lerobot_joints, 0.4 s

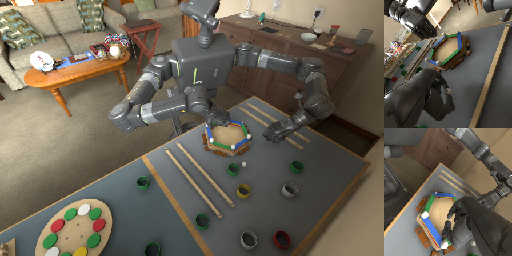R joints 93 41 -64 112 107 -79 -31, 429 -68 77, 0 0 -100, -20 98 0, 0, tips 18 37 105, 19 56 106, 7 43 67, -10 40 59, -22 40 54. L joints 104 43 -87 84 123 -77 -69, 541 155 23, 0 0 -100, 28 96 0, 5, tips 17 -32 106, 18 -60 108, 7 -45 62, -10 -42 56, -22 -42 51. Torso joints 118. Base. Camera 940 -333 637, -68 20 -70, 31 95 -3
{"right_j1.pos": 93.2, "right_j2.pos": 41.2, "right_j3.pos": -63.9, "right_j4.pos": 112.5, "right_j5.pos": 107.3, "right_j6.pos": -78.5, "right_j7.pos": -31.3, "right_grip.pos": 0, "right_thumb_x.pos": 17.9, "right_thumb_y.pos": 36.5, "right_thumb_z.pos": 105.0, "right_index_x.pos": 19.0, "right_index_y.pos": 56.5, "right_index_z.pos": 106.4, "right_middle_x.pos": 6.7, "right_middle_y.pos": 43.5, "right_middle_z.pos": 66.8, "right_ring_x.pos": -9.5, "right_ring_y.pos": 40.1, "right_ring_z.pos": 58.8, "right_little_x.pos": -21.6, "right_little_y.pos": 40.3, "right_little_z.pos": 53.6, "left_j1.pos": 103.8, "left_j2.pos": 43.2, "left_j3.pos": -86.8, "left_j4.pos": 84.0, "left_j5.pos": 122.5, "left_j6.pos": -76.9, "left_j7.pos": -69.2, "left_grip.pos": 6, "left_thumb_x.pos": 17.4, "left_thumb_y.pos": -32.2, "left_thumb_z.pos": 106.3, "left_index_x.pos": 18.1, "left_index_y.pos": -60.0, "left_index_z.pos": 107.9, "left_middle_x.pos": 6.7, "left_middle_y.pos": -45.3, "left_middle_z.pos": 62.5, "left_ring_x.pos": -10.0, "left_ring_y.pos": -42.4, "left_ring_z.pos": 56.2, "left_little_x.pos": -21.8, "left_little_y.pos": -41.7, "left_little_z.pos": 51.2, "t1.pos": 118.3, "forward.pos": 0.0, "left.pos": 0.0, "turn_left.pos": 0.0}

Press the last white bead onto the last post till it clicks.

{"right_j1.pos": 96.3, "right_j2.pos": 32.7, "right_j3.pos": -67.9, "right_j4.pos": 95.0, "right_j5.pos": 97.5, "right_j6.pos": -73.3, "right_j7.pos": -23.2, "right_grip.pos": 18, "right_thumb_x.pos": 17.0, "right_thumb_y.pos": 24.4, "right_thumb_z.pos": 106.7, "right_index_x.pos": 17.4, "right_index_y.pos": 69.2, "right_index_z.pos": 107.9, "right_middle_x.pos": 6.2, "right_middle_y.pos": 42.9, "right_middle_z.pos": 74.0, "right_ring_x.pos": -9.5, "right_ring_y.pos": 39.6, "right_ring_z.pos": 64.6, "right_little_x.pos": -20.6, "right_little_y.pos": 38.1, "right_little_z.pos": 57.7, "left_j1.pos": 110.2, "left_j2.pos": 50.5, "left_j3.pos": -90.0, "left_j4.pos": 106.7, "left_j5.pos": 115.5, "left_j6.pos": -62.1, "left_j7.pos": -38.6, "left_grip.pos": 0, "left_thumb_x.pos": 17.8, "left_thumb_y.pos": -37.4, "left_thumb_z.pos": 103.9, "left_index_x.pos": 19.2, "left_index_y.pos": -52.9, "left_index_z.pos": 104.5, "left_middle_x.pos": 6.8, "left_middle_y.pos": -45.3, "left_middle_z.pos": 62.4, "left_ring_x.pos": -10.5, "left_ring_y.pos": -41.9, "left_ring_z.pos": 56.7, "left_little_x.pos": -21.2, "left_little_y.pos": -40.9, "left_little_z.pos": 51.8, "t1.pos": 117.9, "forward.pos": -0.1, "left.pos": 0.1, "turn_left.pos": 0.0}
